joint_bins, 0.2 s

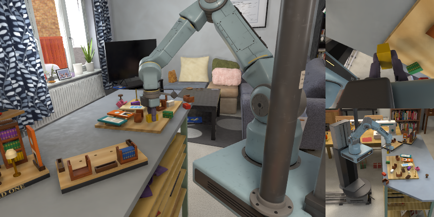R joints 12 41 52 119 -62 51 -29, 452 189 75, 0 -1 -100, 100 -6 0, 22. Torso joints 562. Camera -281 599 393, 80 -50 -32, -54 -84 -4

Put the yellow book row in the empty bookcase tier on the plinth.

109 125 131 125 133 133 141 64 128
